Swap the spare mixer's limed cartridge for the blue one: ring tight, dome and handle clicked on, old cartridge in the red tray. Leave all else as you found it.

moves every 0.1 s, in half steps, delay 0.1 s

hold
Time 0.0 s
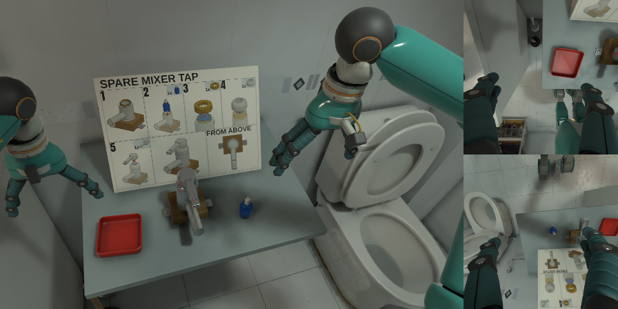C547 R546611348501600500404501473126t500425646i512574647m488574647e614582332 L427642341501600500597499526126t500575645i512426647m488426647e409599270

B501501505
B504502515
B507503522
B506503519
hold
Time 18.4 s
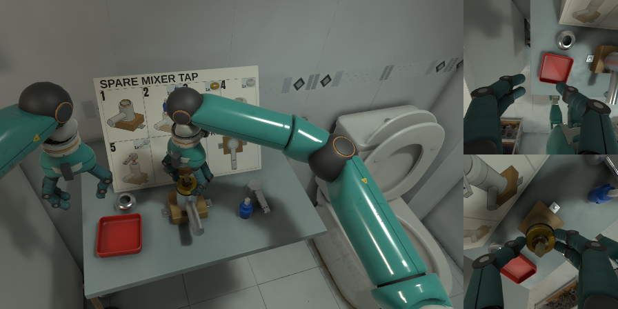C547 R486663370500600500588500453044t500467645i512529646m488529647e559617355 L436648348500600500596500530049t500533645i512468646m488467646e412598278

R500502500500508500500t500496500i500506500m500506500
R499500497500548500500t500496500
R498500499500588500500t500499500e497492497
R500498500499608502500
R500498500499612502500
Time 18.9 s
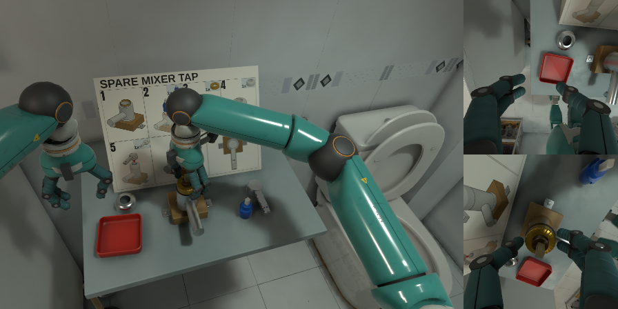C547 R486663370500600500551500414053t500464645i512534646m488534646e559616355 L436648348500600500596500530049t500533645i512468646m488467646e412597278

R500500500500610500500e501490496
R500500500500610500500
R500498500502610501500
R500500500502610501500e501488496
R500500500499612502500
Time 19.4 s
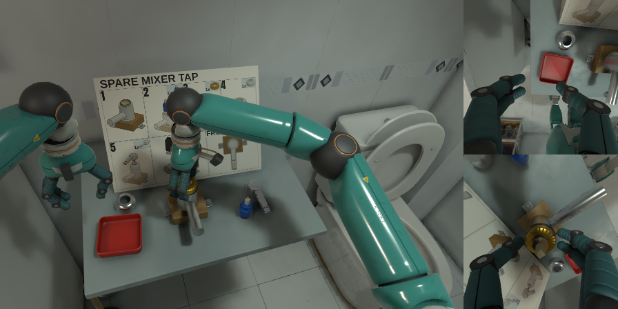C547 R486663369500600500461500408053t500464645i512534646m488535646e559615355 L436648348500600500596500530049t500533645i512468646m488467646e412598278

R500500500499612502500
R501500503500610500500e502484494
R500500500500610500500
R500498500501612503500
R500500500501610503500
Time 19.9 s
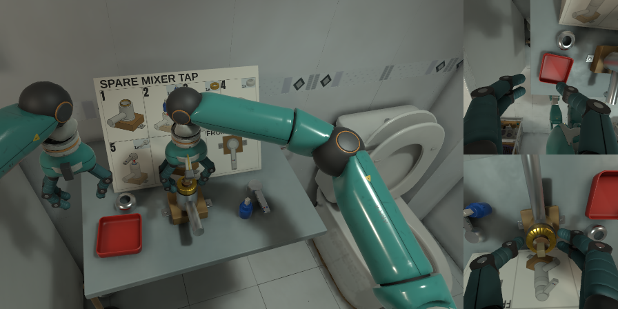C547 R486663369500600500400500498053t500464645i512534646m488535646e559611354 L436648348500600500596500530049t500533645i512468646m488467646e412597278

R501498503499610502500e500486496
R500500500500612500500
R500500500500612500500
R500500500499610502500e500484494
R500500500501610503500
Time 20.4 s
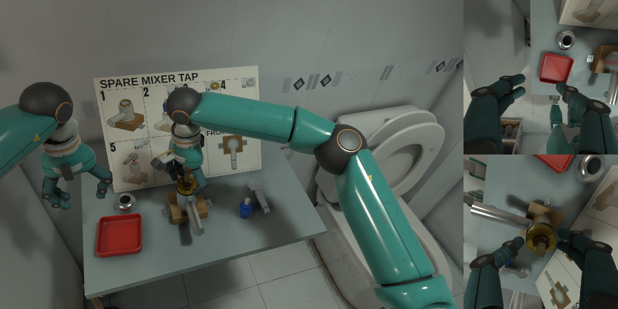C547 R486663370500600500447500585053t500464645i512534646m488535646e559607352 L436648348500600500596500530049t500533645i512468646m488467646e412598278

R500498500502610501500t500504500i500496500m500496500
R500500500499610502500t500505500m500495500e498484493
R500500500499604502500t500505500i500496500
R500498500500564500500t500505500i500496500m500495500
R500500500500522500500t500499500i500496500m500495500
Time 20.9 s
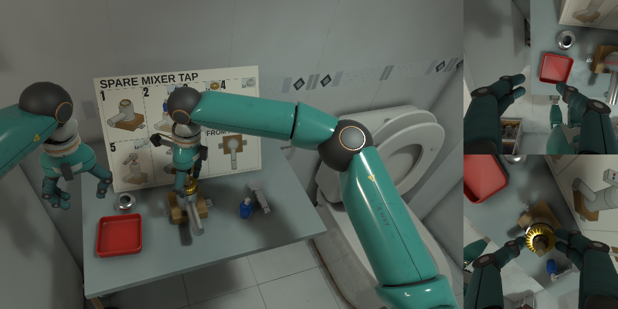C547 R486663369500600500533500594044t500469646i512530646m488530647e559604351 L436648348500600500596500530049t500533645i512468646m488467646e412598278

Rt500499500i500496500m500495500
Rt500507498m500496499
R500500500500492500500t500523493i500487497m500487496
R500500500500454500500t500536486i500477493m500477492
R500500500500414500500t500537484i500474491m500474491
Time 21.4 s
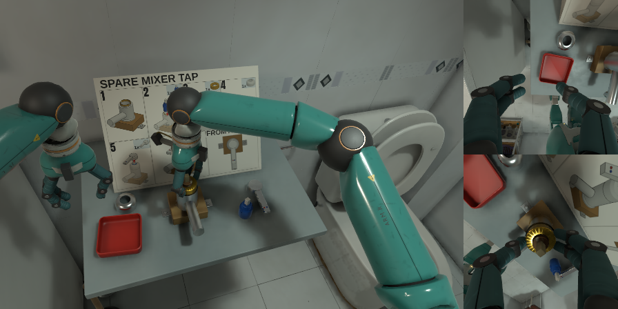C547 R486663369500600500521500598039t500471645i512528646m488527646e559605351 L436648348500600500596500530049t500533645i512468646m488467646e412598278

R499500502501394498500t500534485e502512505
R499500502501388498500t500531487i500476492m500476492
R499500502501388498500t500529489i500478493m500478493e500512504
R499500502498390499500t500527490i500479494
R499500502498390499500i500480494m500480494
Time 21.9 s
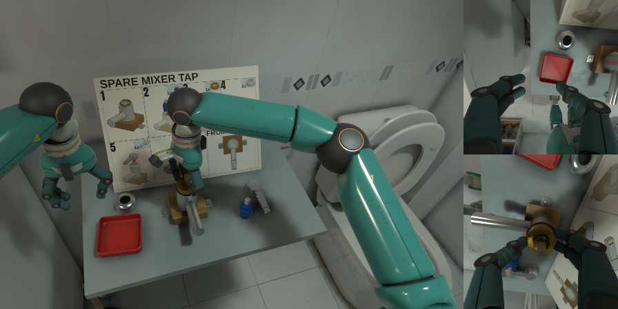C547 R486663370500600500428500569039t500471645i512528646m488527646e559608353 L436648348500600500596500530049t500533645i512468646m488467646e412598278

R500500500501390498500t500526491e499508504
R498500499501388498500t500525491i500481494
R498500499499388497500m500481494
R500502500499390497500e497512503
R501502498501390498500
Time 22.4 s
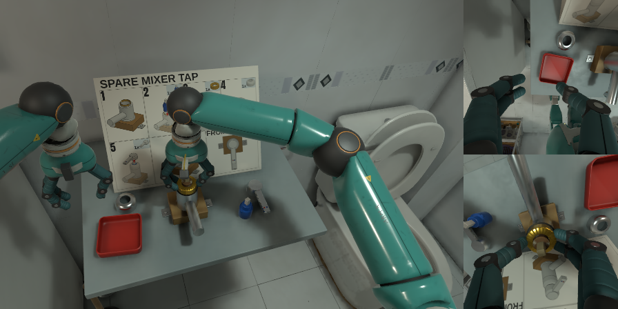C547 R486662370500600500404500473039t500471645i512528646m488527646e559612354 L436648348500600500596500530049t500533645i512468646m488467646e412597278

R501500498501388498500
R501502498499388497500e497506501
R501502498499388497500
R501502498501388498500
R501502498501390498500
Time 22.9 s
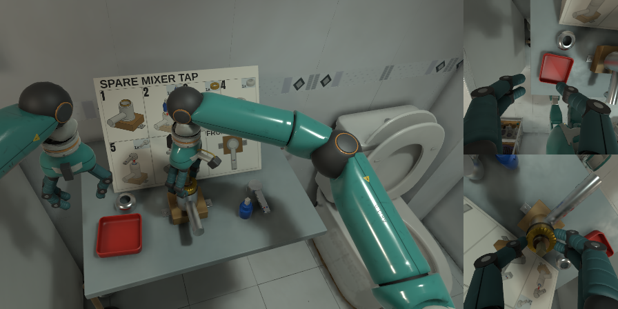C547 R486662370499600500465500406039t500471645i512527646m488527646e559614355 L436648348500600500596500530049t500533645i512468646m488467646e412597278

R501502498501390498500e499508502
R501502498501388498500
R503502499501388498500t500519494i500486496m500485496
R503502499501390498500t500507498i500495499m500495499e497502501
R503502499501396498500t500499500i500501500m500501500
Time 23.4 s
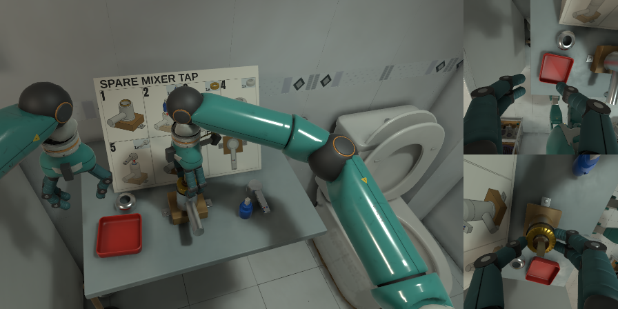C547 R486662370500600500571500429040t500470645i512527646m488527646e559617355 L436648348500600500596500530049t500533645i512468646m488467646e412597278

R502502501501434498500t500498500i500502500m500502500
R502502501500474500500t500498500i500504500m500504500
R500502500500496500500t500497500i500505500m500505500
R500502500500510500500t500496500i500505500m500506500
R498500499500548500500t500496500m500504500
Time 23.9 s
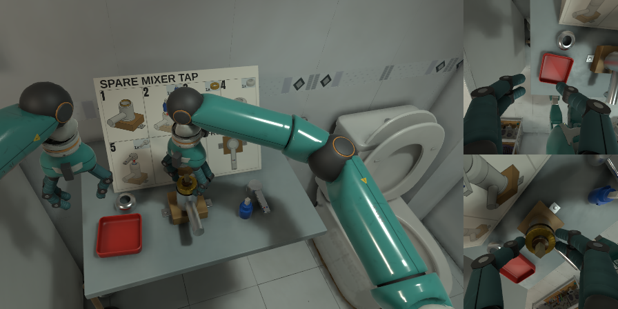C547 R486663370500600500587500451049t500466645i512532646m488532646e559617355 L436648348500600500596500530049t500533645i512468646m488467646e412597278

R500500500500588500500t500498500e501494498
R500498500502606501500
R500498500501610503500e505486498
R500500500499612502500
R500500500500612500500
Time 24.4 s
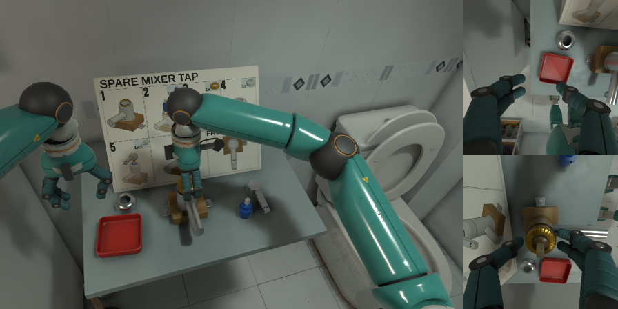C547 R486663370500600500512500401053t500464645i512534646m488534646e559615355 L436648348500600500596500530049t500533645i512468646m488467646e412598278

R500500500500610500500
R500500500502610501500e503490497
R500500500501612503500
R500500500499612502500e501486496
R499500502499610502500
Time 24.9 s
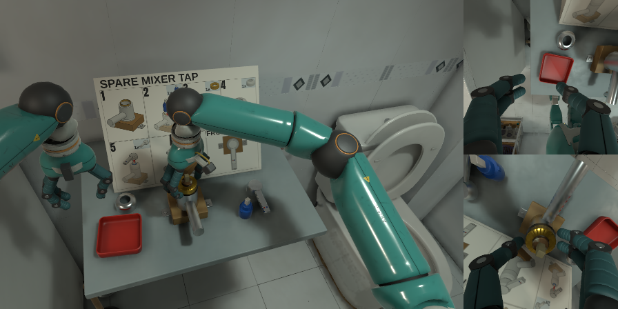C547 R486663370500600500420500440053t500464645i512534646m488534646e559613354 L436648348500600500596500530049t500533645i512468646m488467646e412598278

R499498502500610500500
R502500501500610500500e501490496
R500500500499610502500
R500498500501612503500e504484495
R500500500500612500500
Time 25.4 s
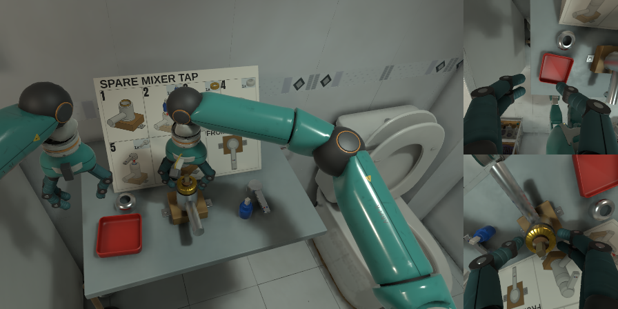C547 R486663370500600500408500538053t500464645i512534646m488534646e559610353 L436648348500600500596500530049t500533645i512468646m488467646e412598278

R501500498500610500500e500486494
R500500500499610502500
R500498500501610503500e502484494
R502500501502612501500t500504500i500496500m500496500
R500498500499612502500t500510500e498482493
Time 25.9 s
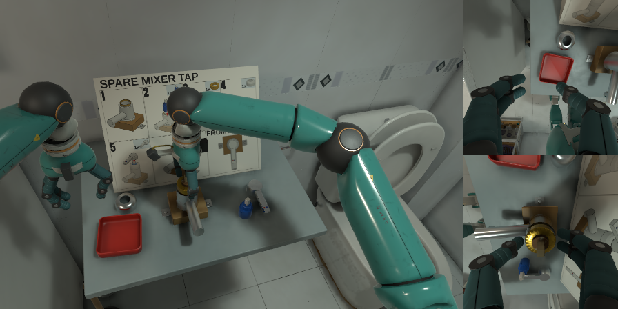C547 R486662370500600500486500599052t500464645i512534646m488534646e559606352 L436648348500600500596500530049t500533645i512468646m488467646e412598278

R499500502499602502500t500505500i500496500m500495500
R500500500500564500500t500505500i500496500m500496500
R500502500500524500500t500499500i500496501m500496501
R499500502i500496501m500496501
Rt500507498i500496499m500496499
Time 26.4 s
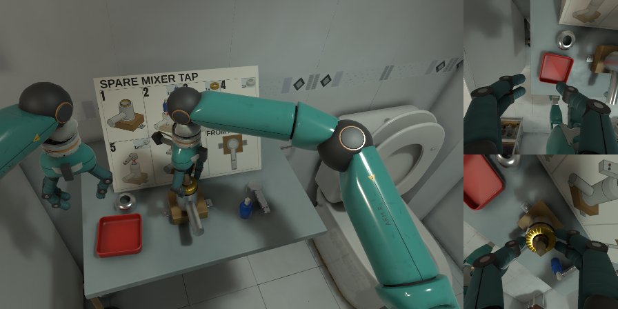C547 R486662370500600500535500594044t500467646i512529647m488528647e559604351 L436648348500600500596500530049t500533645i512468646m488467646e412597278

R500500500500492500500t500524493i500486496m500486496
R498502499500454500500t500536486i500477492m500477492
R499500502500412500500t500535485i500476491m500476491e500510504
R499500502501392498500t500533486i500475491
R499500502501388498500t500531488i500477493m500477493
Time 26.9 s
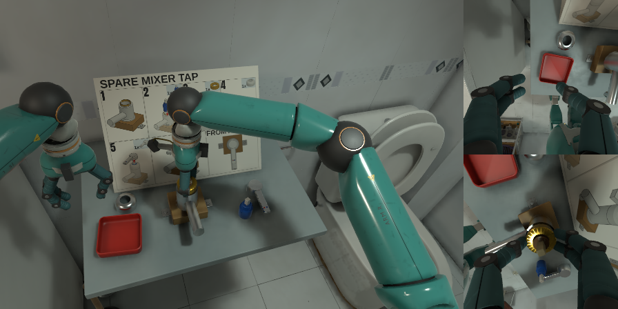C547 R486663369500600500492500600039t500471645i512527646m488527646e559605352 L437648348500600500596500530049t500533645i512468646m488467646e412598278

R499500502500388500500t500529489i500478493m500479493e500510506
R499500502498390499500t500528490i500479494
R500500500501390498500t500527490i500480494m500480494
R500500500501388498500
R500500500499388497500t500526491m500481494e499510502
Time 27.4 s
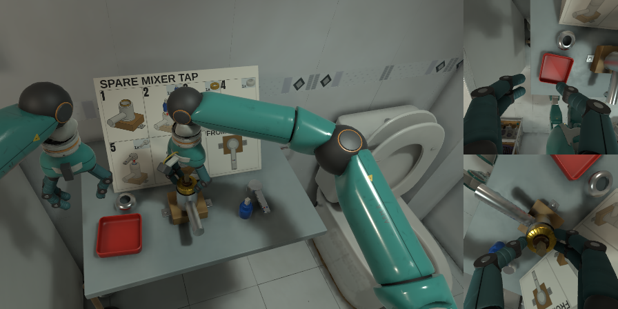C547 R486662370500600500406500534039t500471645i512527646m488527646e559610354 L436648348500600500596500530049t500533645i512468646m488467646e412597278

R500500500499390497500
R500500500501390498500i500481494
R501500498500388500500e499506504
R501502498499388497500
R501502498499390497500
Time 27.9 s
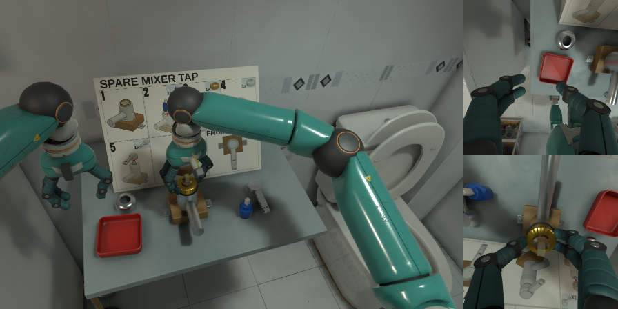C547 R486662370499600500417499444039t500471645i512528646m488527646e559612354 L436648348500600500596500530049t500533645i512468646m488467646e412598278

R501500498501390498500
R501500498501388498500e497506501
R501502498501388498500
R503502499501388498500
R503502499501388498500e499506502
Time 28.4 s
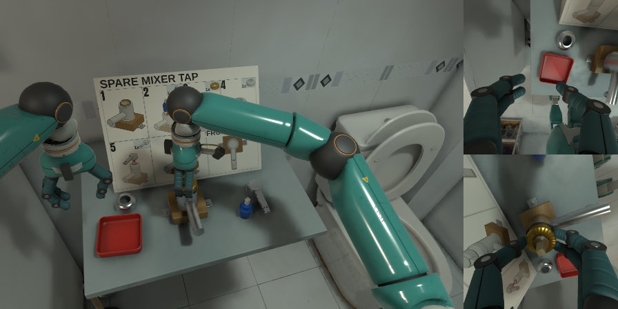C547 R486662370499600500517500401039t500471645i512527646m488527646e559616355 L436648348500600500596500530049t500533645i512468646m488467646e412598278

R503502499501390498500t500520494i500486496m500485496
R503502499501390498500t500507498i500495499m500495499
R502502501501396498500t500499500i500501500m500501500e497504501
R502502501501434498500t500498500i500502500m500502500
R502502501500474500500t500498500i500503500m500504500
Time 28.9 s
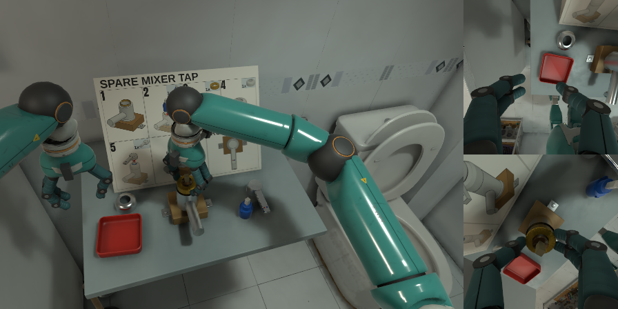C547 R486662370500600500587500452043t500468645i512528646m488528646e558617355 L436648348500600500596500530049t500533645i512468646m488467646e412597278

R500502500500496500500t500497500i500505500m500504500
R500500500500510500500t500496500i500505500m500506500
R498498499500548500500
R500498500499588502500t500498500
R500500500501606503500e503488499
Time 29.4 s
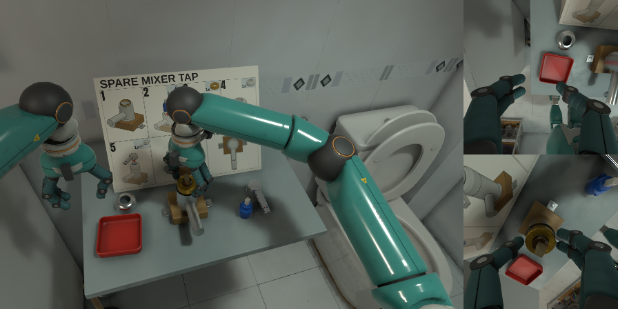C547 R486662370500600500568500426053t500464645i512533646m488534646e559617355 L436648348500600500596500530049t500533645i512468646m488467646e412597278

R500500500502610501500
R500500500500612500500
R500500500499612502500
R500500500500610500500e501490496
R500500500500610500500
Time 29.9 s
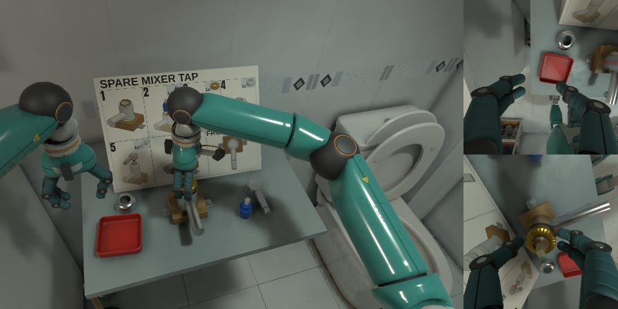C547 R486662370500600500471500404053t500464645i512534646m488534646e559615355 L436648348500600500596500530049t500533645i512468646m488467646e412597278

R500498500501610503500e501488498
R500500500499612502500
R500498500499612502500e497486497
R500500500500610500500
R500500500500610500500
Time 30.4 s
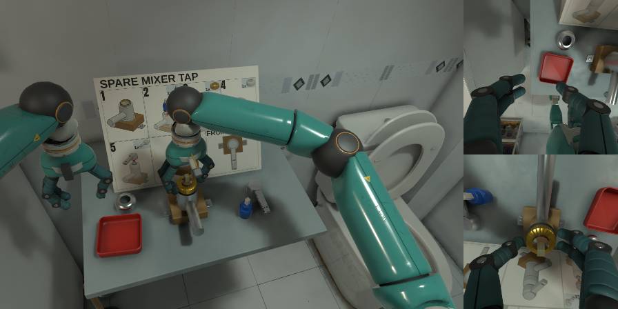C547 R486662370500600500403500477053t500464645i512534646m488534646e559612354 L436648348500600500596500530049t500533645i512468646m488467646e412597278

R500502500500610500500e502488494
R500500500501610503500
R500498500501612503500
R502498501499612502500e500484496
R499500502500610500500
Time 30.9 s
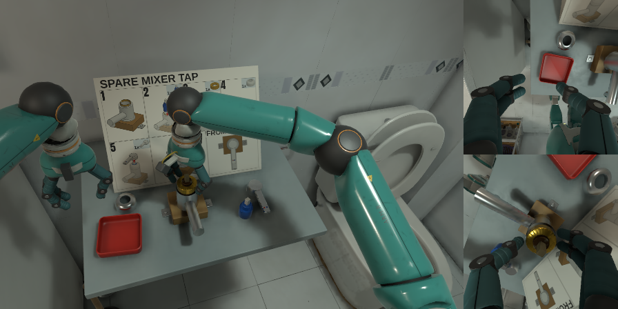C547 R486662370500600500431500572053t500464645i512534646m488534646e559608353 L436648348500600500596500530049t500533645i512468646m488467646e412598278

R499500502500610500500
R500502500499610502500t500504500i500496500m500496500e500488496
R500498500501612503500t500510500m500495500
R500498500502604501500t500505500e499482491
R500500500500564500500t500501500i500496500m500495500
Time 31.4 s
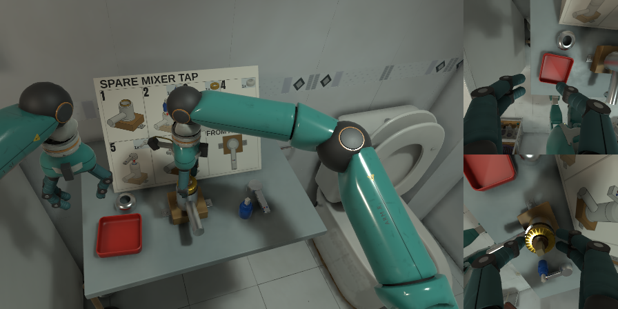C547 R486662369500600500525500597045t500469646i512531646m488531646e559605351 L437648348500600500596500530049t500533645i512468646m488467646e412597278

Rt500499500i500496501m500495501
R501502503500504500500t500499500i500496501
Rt500507498i500497499m500496499
R500500500t500523494i500486496m500486496
R500500500500492500500t500535486i500477492m500477491
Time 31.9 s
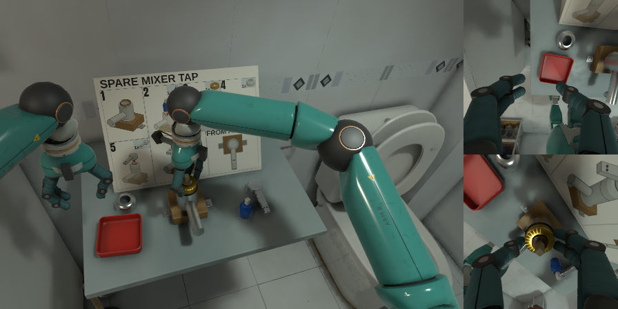C547 R486662370500600500535500594041t500469645i512527646m488527647e559604351 L436648348500600500596500530049t500533645i512468646m488467646e412597278

R500500500500454500500t500535485i500476491m500476491
R500500500500412500500t500533486i500475491m500475491
R499498502500392500500t500531488i500476492m500477492e498510506
R501498503499390497500t500529489i500477493
R502498501501390498500i500478493m500478493
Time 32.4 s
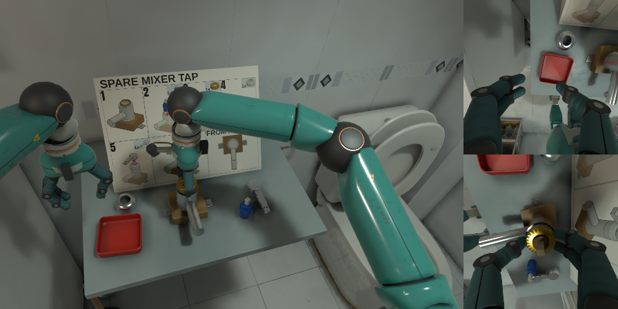C547 R486662370500600500462500592039t500471645i512527646m488526646e559607352 L436648348500600500596500530049t500533645i512468646m488467646e412597278

R500498500500390500500t500528490i500479493m500479493e500512506
R500498500499388497500
R500498500501388498500t500527490
R500498500500390500500e503508503
R500498500499390497500
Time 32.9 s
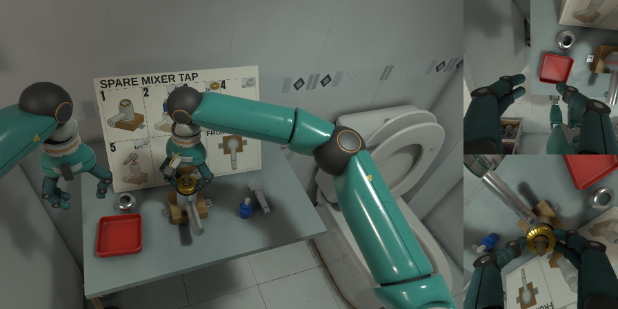C547 R486662370499600500401499514039t500470645i512527646m488526646e560611354 L436648348500600500596500530049t500533645i512468646m488467646e412598278

R500498500499388497500
R500498500501388498500e499506502
R500498500501390498500
R500498500501390498500
R500498500501388498500
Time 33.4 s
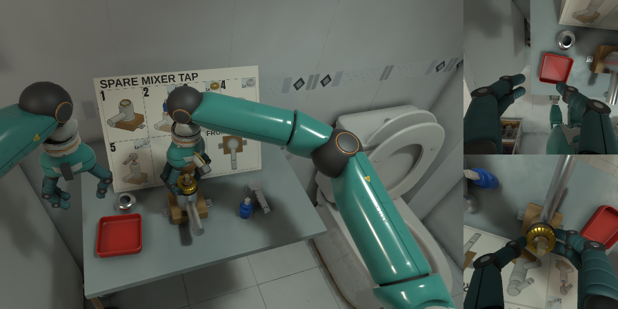C547 R486662370500600500438500422039t500470645i512527646m488527646e559614355 L436648348500600500596500530049t500533645i512468646m488467646e412597278

R501496498501388498500e497506501
R500496500501390498500
R500496500501390498500e498502499
R503496499501388498500
R500496500501388498500
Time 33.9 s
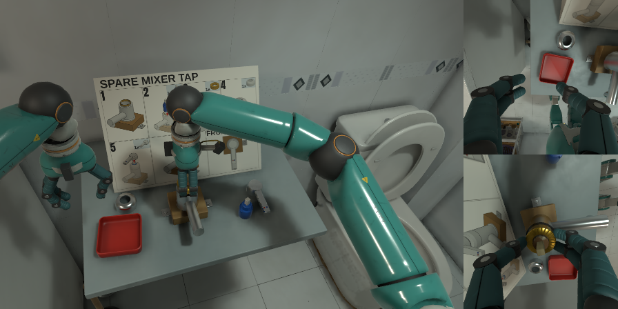C547 R486662370500600500536500407039t500470645i512527646m488526646e559616355 L436648348500600500596500530049t500533645i512468646m488467646e412598278

R500496500500388500500i500480494e502504501
R501496498500396500500
R500496500500436500500
R500496500500476500500
R503496499502496501500
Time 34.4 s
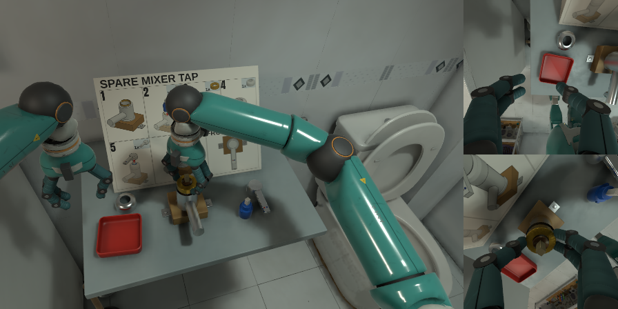C547 R486661370500600500588500453039t500471645i512527646m488527646e558617355 L436648348500600500596500530049t500533645i512468646m488467646e412598278

hold
R500502500
R500498500 L504500501
R500480500 L519500507t500496500i500503500m500503500
R500458500 L538500517t500498500i500502500m500502500
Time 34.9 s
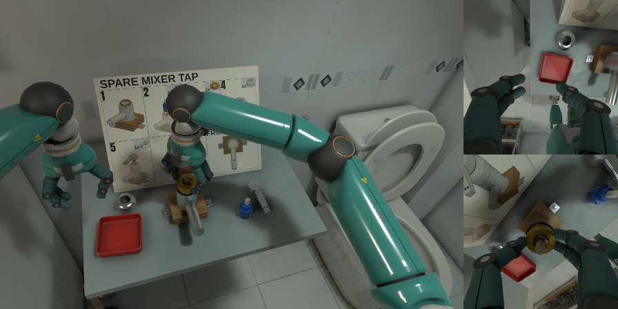C547 R486660370500600500588500453039t500471645i512527646m488527646e558616355 L438648349500600500596500530048t500533645i512468646m488468646e413597279

R506444500500502500500 L562498529t500494499i500504499m500504499
R519440501500504500500 L580498536t500499500i500502500m500502500e543484549
R546462507500512500500 L589500541t500496500i500503500m500503500e552484555
R575488510500522500500e576490519 L593500543t500500501i500501501e555488556
R596504514497526501500e598500523 L593500543t500496500i500502500m500503500e560492556
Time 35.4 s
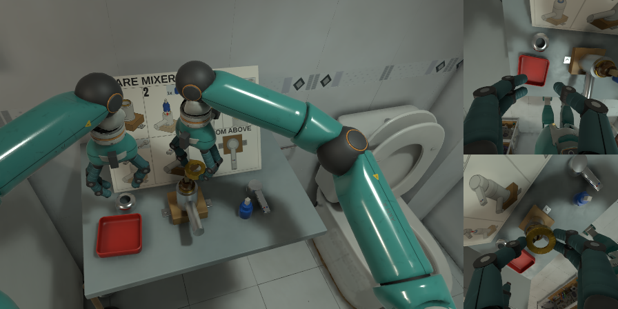C547 R496649371500600501583500445039t500471645i512527646m488527646e566611356 L459648358500600500595500530040t500528645i512472646m488472646e425594292

R604506515497528501500e604504519 L595498542t500500501m500502500e565494553
R606508514500530500500e605506511 L593498541t500496499i500503500m500502500e568498550
R606508514500530500500e602506503 L590500540t500499500i500499500m500499500e571502549
R606508514498528499500e600506496 L577506534t500496499i500502500m500502500e562506539
R607506516498528499500 L558516527t500499500i500503500m500503500e550508532
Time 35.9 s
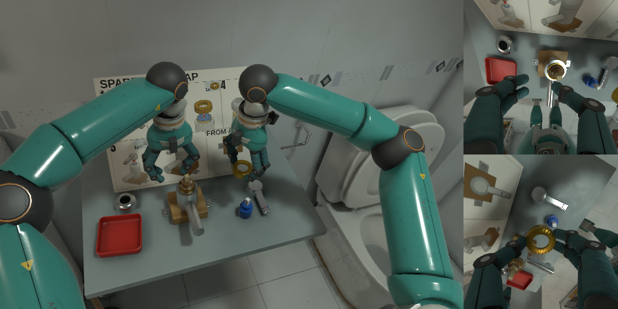C547 R524651375499600500565501424039t500471645i512527646m488527646e595612358 L483648369500600499596500530035t500526645i512473646m488473646e444594306

R606506516499530497500 L533534515t500496499
R606508514499530497500t500526491 L513548505t500499500
R603516512500530500500 L502550501t500497500i500502500m500502500
R596526514500530500500 L500542500t500490497i500508498m500508498
R573550511500520500500 L500524500t500495501i500506501m500506501
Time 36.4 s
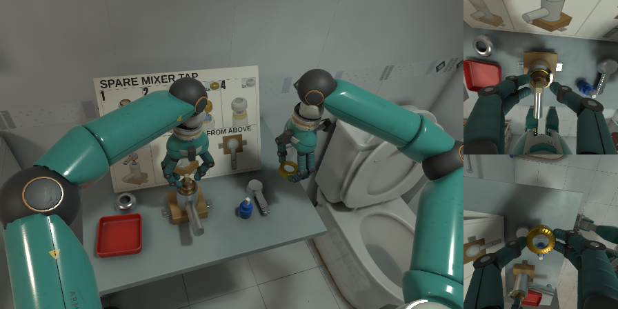C547 R553655380500600500541500409039t500470645i512527646m488527646e620615352 L488659371500600500596500530026t500521644i512478646m488478646e446598310

R546576507500510500500e546522481 L498508499500498500500t500499500i500503500m500502500
R525594503e530526490 Lt500489496i500510497m500509497
R508600501e516528498 L500500500500500500500t500475487i500519492m500519492
R500592500 L499500502i500519492
R500576500501500498500 Lt500478490
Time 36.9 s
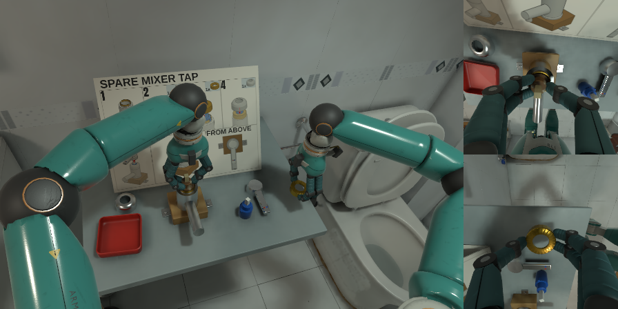C547 R559679381500600500537500407039t500470645i512527646m488527646e628623350 L488660371500600500595500530015t500515643i512483645m488484645e445599310

R500552500 Li500519493m500518494
R500530500t500520494i500485496m500484495 L500500500
R498512499499498502500t500507499i500495499m500494499 L500500500500498500500
Rt500499500i500501500m500501500
R500504500500500500500t500498500i500502500m500502500
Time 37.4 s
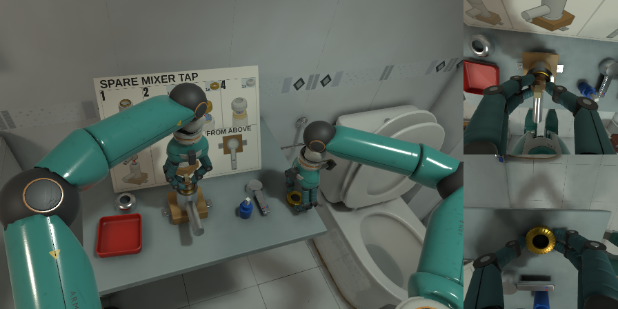C547 R559686381500600500538500407041t500469645i512528646m488527646e628626350 L488660371500600500595500531014t500515644i512483646m488484646e445599310

Rt500497500i500503500m500503500
Rt500497500i500504500m500504500
Rt500492500i500510501m500511501
Ri500511501m500513501
Rt500496500i500512501m500513501
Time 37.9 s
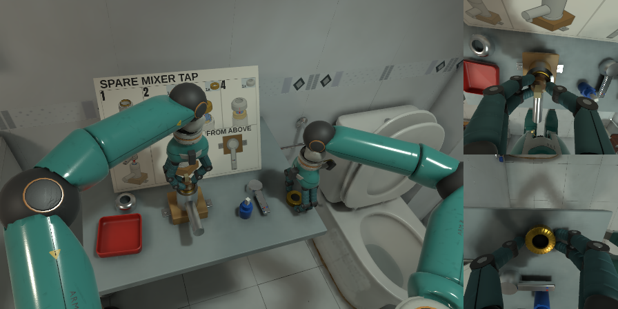C547 R559686381500600500537500407052t500463645i512532646m488532646e628626350 L488660371500600500595500531014t500515644i512483646m488484646e445599310

Ri500509500m500510500
R501500498t500502500 L500496500
R501480498i500504500m500504500 L500480500
R500452500t500503500i500498500m500498500 L500460500
R500420500i500496500m500496500 L500446500
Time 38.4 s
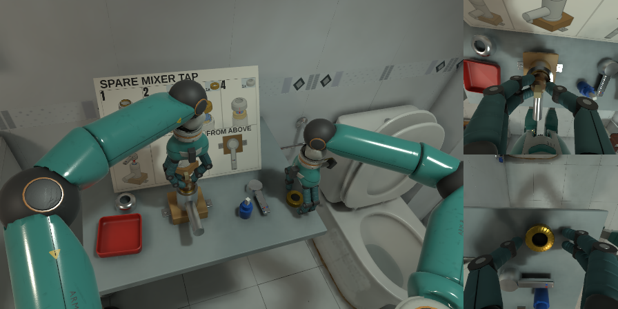C547 R559681381500600500538500407063t500462645i512542646m488542646e628624350 L488656371500600500595500531014t500515644i512483646m488484646e446598310

R498406499500502500500t500504500i500495500m500495500 L497444497
R489416496500508500500i500495500m500495500e485466500 L484460487t500476487i500522491m500520491
R476436491500516500500t500504500i500495500m500495500 L464482477t500473484i500524489m500523489
R450462480500534500500i500495500m500495500 L439502463t500470482i500526487m500525487e443488460
R425486473500554500500t500504500i500495500m500495500 L423516450t500469482i500527487m500526487e425494449
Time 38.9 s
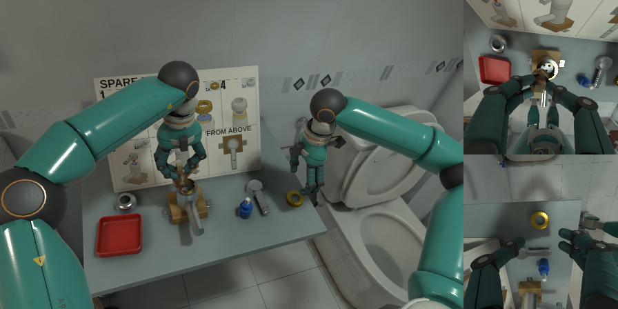C547 R554662378500600501524501403051t500467645i512535646m488535646e623617351 L480648367500600500595500531014t500514643i512483646m488484645e440593304

R408498466498564499500i500495500m500495500 L416524446e419502443
R402502464500568500500t500504500i500495500m500495500 L414526445t500472484i500526488m500524489e423508440
R406502465500570500500i500495500m500495500 L416528446t500477489i500521491m500520492
R416502467500564500500t500503500i500498500m500498500 L421532445t500479490i500520492m500518493
R439508476499546502500t500513496i500490498m500491498 L428544453
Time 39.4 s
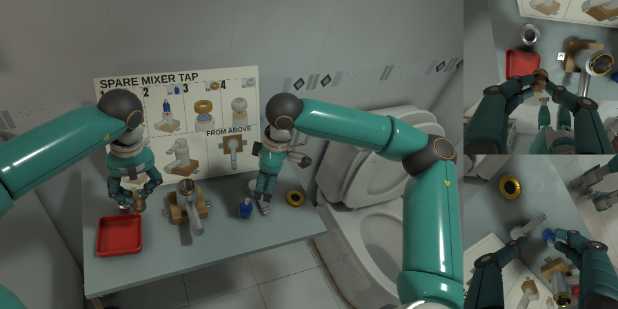C547 R529662369501600500464500407040t500471645i512528646m488529646e602614358 L458655352500600500595500531014t500515644i512483646m488484646e419596287

R465516486501526503500t500503500i500498500m500498500 L440556461
R487514495502512501500t500510497i500491498m500491498 L465552475
R496510499t500494502i500502501m500501501 L487540490
L496524499t500477488i500521491m500519491e498502499
L498512499
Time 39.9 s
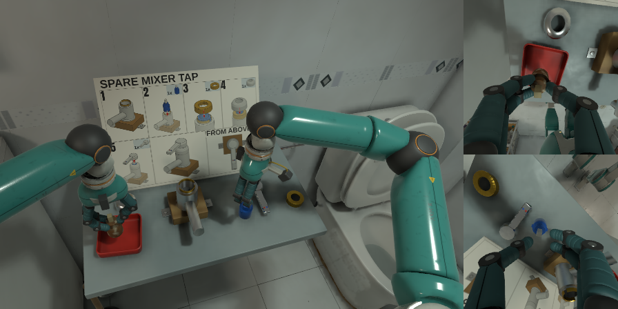C547 R524665367500600501452501412028t500478644i512523646m488523646e598615359 L449667346500600500595500531014t500515644i512483646m488484646e412601281

hold
Rt500499500 Lm500519492
hold
Lt500478490i500520492m500518493
R502502501t500501500i500499500 L502502501t500481491i500517493m500516493
R502516505t500504499i500497499m500497499 L502518501t500485494i500514495m500512495
R503532508t500503500i500498500m500498500e504508501 L500534500t500488495i500511496m500510496
R502542505i500498500m500498500 L498536499t500490497i500509497m500508497
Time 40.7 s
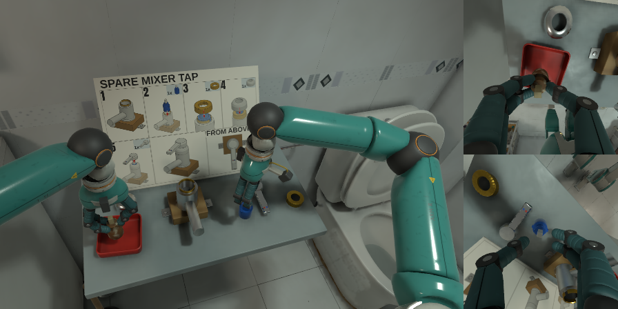C547 R525667367500600500453500412033t500474645i512524646m488525646e599616359 L449670346500600500595500531015t500515644i512483646m488484646e412602282

R499542502m500499501 L500528500t500491497m500507497
R500540500t500503500i500498500m500498500 L500520500t500492498i500507498m500506498
R500532500i500497500m500497500 L500516500t500494498i500505499m500504499
R500518500500498500500t500505500i500496500m500495500 L500508500t500498499i500502499m500501499
Rt500504500i500496500m500495500 L500502500t500501500i500499500m500499500
